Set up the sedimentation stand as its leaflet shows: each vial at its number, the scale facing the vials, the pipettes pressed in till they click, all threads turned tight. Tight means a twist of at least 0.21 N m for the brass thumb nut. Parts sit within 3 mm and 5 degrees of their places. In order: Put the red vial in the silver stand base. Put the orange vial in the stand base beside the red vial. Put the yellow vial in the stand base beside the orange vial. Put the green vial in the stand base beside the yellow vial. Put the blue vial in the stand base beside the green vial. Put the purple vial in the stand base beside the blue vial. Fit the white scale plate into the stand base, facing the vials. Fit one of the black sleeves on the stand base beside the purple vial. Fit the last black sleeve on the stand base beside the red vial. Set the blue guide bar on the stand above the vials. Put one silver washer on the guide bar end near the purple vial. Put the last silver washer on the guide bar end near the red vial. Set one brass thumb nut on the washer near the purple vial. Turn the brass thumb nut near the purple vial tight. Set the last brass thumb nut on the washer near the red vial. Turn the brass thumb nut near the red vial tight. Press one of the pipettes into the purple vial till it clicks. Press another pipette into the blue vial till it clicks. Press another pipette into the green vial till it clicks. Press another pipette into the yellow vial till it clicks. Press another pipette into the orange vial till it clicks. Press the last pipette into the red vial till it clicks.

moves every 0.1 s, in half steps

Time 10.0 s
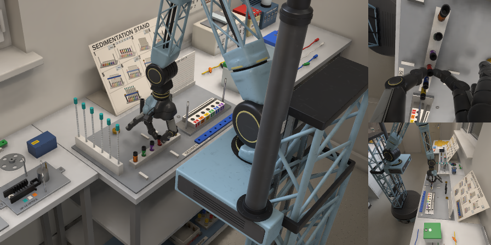C537 R492776592500600500415500552009t500483675i530616664m500516677r470616664e515595573

R500492500i500492506r500492506
R500478500i500492505r500492505
R504456504i500492505r500492505
R511434509500498500500i500492505r500492505e569456474
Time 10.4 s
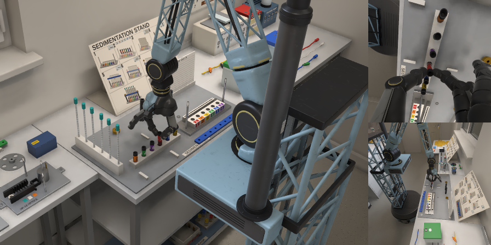C537 R493770592500600500415500552009t500483675i530606670m500516677r470606670e518592571

R519418523i500492505r500492505e588450471
R534412538500496500500i500492504r500492504e596452468
R545414551498494500500e592458469
R552418559498492500500
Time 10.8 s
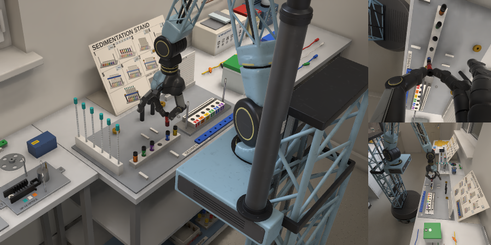C537 R500752600500600500413500549009t500483675i530597675m500516677r470597675e537582564

R556424565498492500500i500497501r500497501
R560430569500492500500
R562442570500494500500
R560458571500492500500
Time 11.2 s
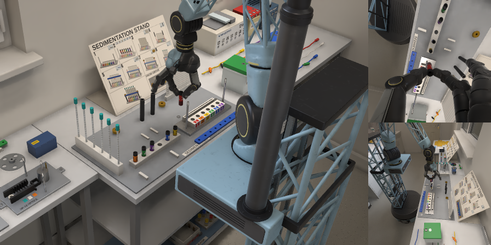C537 R512739614500600500410500544009t500483675i530595676m500516677r470595676e551577558

R556484565500492500500
R547514555500494500500
R539546544500496498500
R530578532
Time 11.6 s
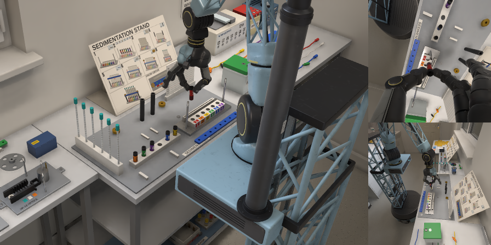C537 R521744625500600499408500540009t500483675i530595676m500516677r470595676e555579565

R519594523502498500500
R513592513502498500500
R504576504
R500558500
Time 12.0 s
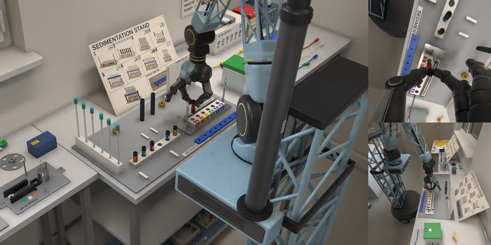C537 R523761627500600500408500539009t500483675i530595676m500516677r470595676e552589581

R500538500
R500520500
hold
hold
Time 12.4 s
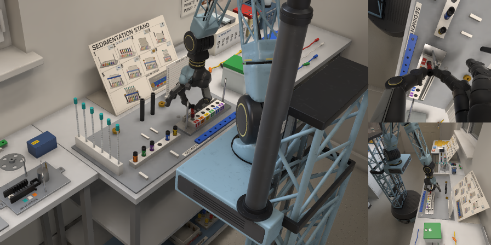C537 R523765627500600500408500539009t500483675i530595676m500516677r470595676e549592585

hold
hold
R500510500
R502520498
R502530500
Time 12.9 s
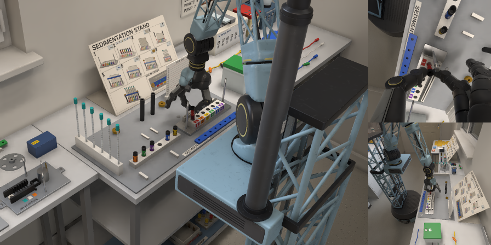C537 R524767627500600500408500539009t500483675i530595676m500516677r470595676e549593586

R500530500
R500526500
R498522500
R500512500
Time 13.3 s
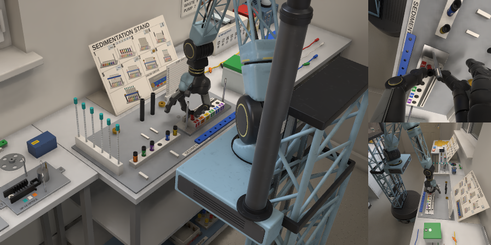C537 R523773627500600500408500539009t500483675i530595676m500516677r470595676e546596590

hold
hold
Rt500508497m500487495
R500500500500498500500t500503499m500495498
